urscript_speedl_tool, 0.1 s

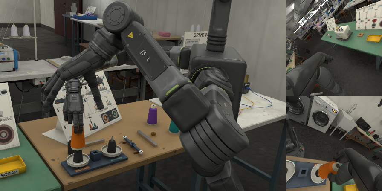R -222 529 1104, 1 100 1, 21 1 -98, 37, tips 15 20 125, 24 71 126, 6 72 125, -10 43 56, -22 42 51. L -142 259 666, 1 100 1, 99 -1 15, 96, tips 15 12 123, 21 -106 124, 4 -106 125, -13 -107 122, -28 -104 102. Base. Camera 711, 2 32 95, 100 -7 0

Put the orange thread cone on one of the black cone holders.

speedl(in_tool([0.001, 0.000, 0.095, 0.00, 0.00, 0.00]), a=5) # right
rq_move(198) # right
set_thumb([0.000, 0.000, 0.000]) # right
set_index([0.000, 0.000, 0.000]) # right
set_middle([0.000, 0.000, 0.000]) # right
set_ring([0.000, 0.000, 0.000]) # right
set_little([0.000, 0.000, 0.000]) # right
speedl(in_tool([0.000, 0.000, 0.000, 0.00, 0.00, 0.00]), a=5) # left
rq_move(0) # left
set_thumb([0.000, 0.000, 0.000]) # left
set_index([0.000, 0.000, 0.000]) # left
set_middle([0.000, 0.000, 0.000]) # left
set_ring([0.000, 0.000, 0.000]) # left
set_little([0.000, 0.000, 0.000]) # left
set_base([0.000, 0.000, 0.00])
